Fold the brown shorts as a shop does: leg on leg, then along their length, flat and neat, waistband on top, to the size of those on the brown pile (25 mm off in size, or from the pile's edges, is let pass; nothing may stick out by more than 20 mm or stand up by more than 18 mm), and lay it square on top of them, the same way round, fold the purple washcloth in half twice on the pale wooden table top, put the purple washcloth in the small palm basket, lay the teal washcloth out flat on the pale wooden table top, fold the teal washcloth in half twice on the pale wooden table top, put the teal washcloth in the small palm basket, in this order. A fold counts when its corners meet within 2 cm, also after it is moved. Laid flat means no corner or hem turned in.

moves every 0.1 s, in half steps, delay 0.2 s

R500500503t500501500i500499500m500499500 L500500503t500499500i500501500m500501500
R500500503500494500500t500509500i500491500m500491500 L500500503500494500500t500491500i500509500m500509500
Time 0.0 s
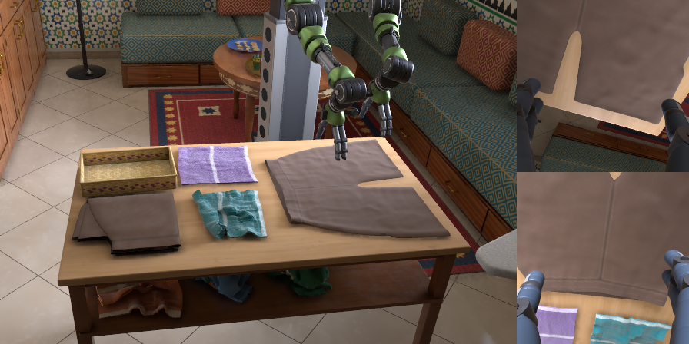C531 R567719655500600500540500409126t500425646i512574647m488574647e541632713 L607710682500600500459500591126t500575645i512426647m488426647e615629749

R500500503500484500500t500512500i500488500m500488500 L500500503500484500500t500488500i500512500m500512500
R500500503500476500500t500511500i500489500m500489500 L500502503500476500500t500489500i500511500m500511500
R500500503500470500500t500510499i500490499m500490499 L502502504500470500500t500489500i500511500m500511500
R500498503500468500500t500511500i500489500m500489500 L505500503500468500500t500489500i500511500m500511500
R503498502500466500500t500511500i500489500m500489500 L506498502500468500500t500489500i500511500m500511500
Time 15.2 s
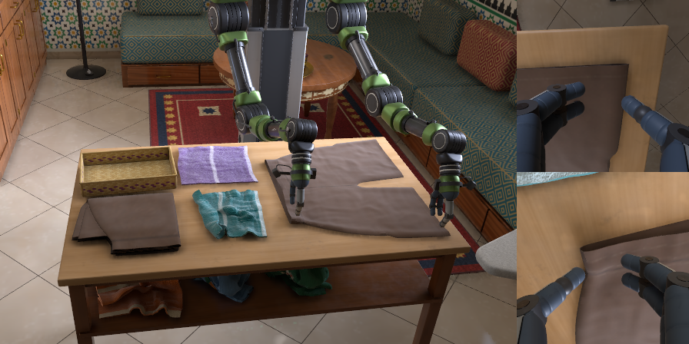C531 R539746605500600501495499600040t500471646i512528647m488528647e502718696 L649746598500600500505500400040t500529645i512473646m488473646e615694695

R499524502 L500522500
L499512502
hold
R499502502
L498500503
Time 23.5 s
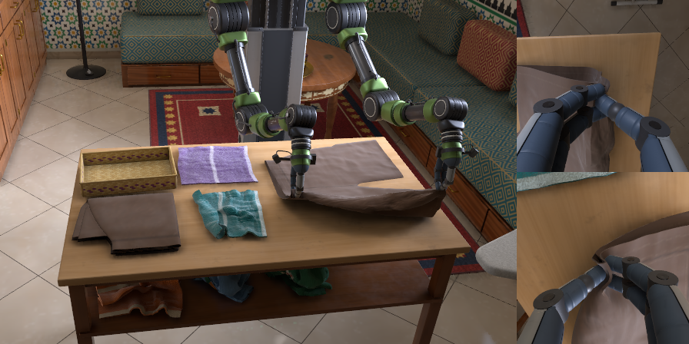C531 R539738612501600497495503600000t500495646i512510647m488510646e501721700 L649725607500600498505498400000t500500643i512494647m488501645e615702701

L504566473
L504570476
L503572482
L500570486
L500564490
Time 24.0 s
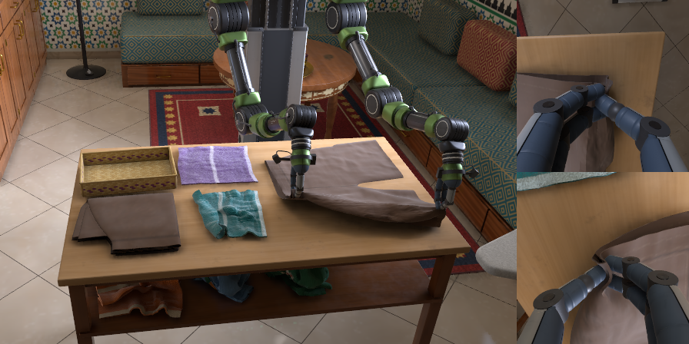C531 R539738612501600497495503600000t500495646i512510647m488510646e501721700 L650740601499600501505501400000t500500643i512494647m488501645e615697698

L500558493
L500548497
L500536500
L499520502
L499508502
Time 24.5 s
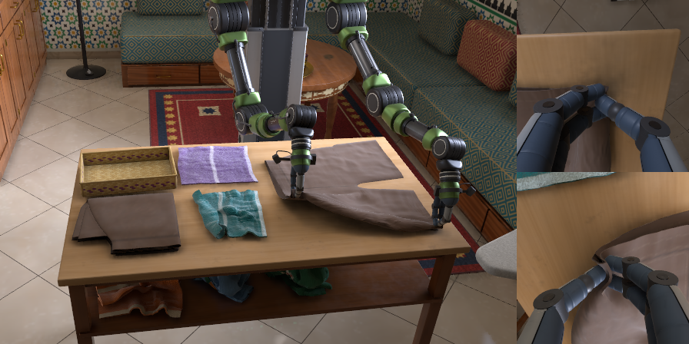C531 R539738612501600497495503600000t500495646i512510647m488510646e501721700 L650753599500600501505501400000t500500643i512494647m488501645e616695696

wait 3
Lt500475483i500525486m500518489
Lt500488491i500514492m500506495
Lt500513500i500491498m500484501
Lt500527502i500480500m500473502
Lt500534503i500478501m500466502
Li500478501m500468501
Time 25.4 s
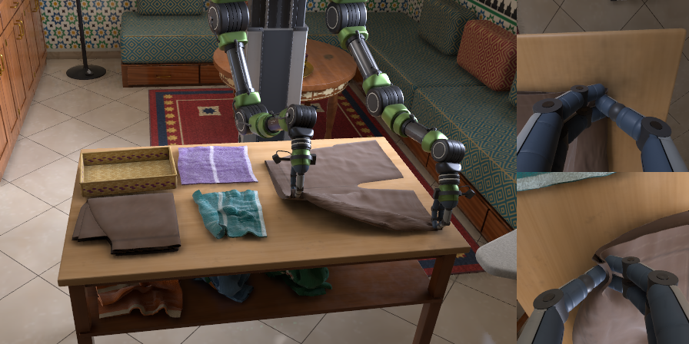C531 R539738612501600497495503600000t500495646i512510647m488510646e501721700 L650755599500600500505500400000t500501643i512494647m488500645e616695696

Lt500513500i500487500m500475499
Lt500504500i500493500m500483499
hold
Lm500495500
Lm500499500
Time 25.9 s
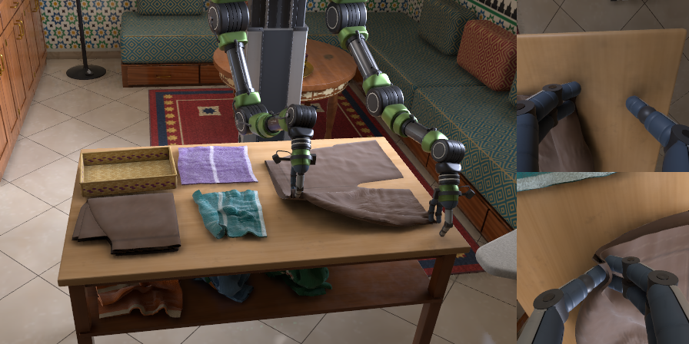C531 R539738612501600497495503600000t500495646i512510647m488510646e501721700 L650755599500600500505500400053t500534645i512468647m488460646e616695696

L500498500m500503501
L498494499m500505501
L500492497503500500500m500506501
L498490496m500507501
L498488496m500506500
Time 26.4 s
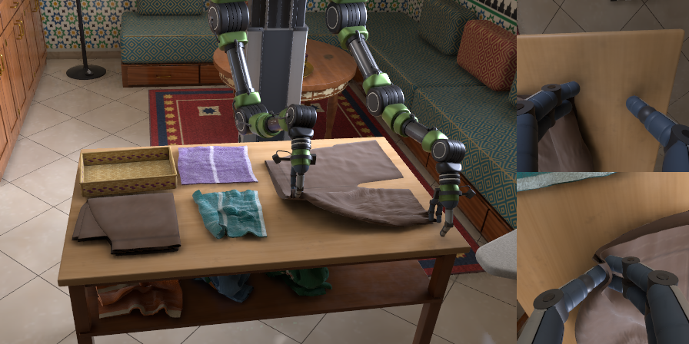C531 R539738612501600497495503600000t500495646i512510647m488510646e501721700 L650754598500600500505500400054t500534645i512467647m488460646e616695696

L498486496502500501500
L498484496504500501500
L498484496
L496486495m500501500
L498488496502500501500
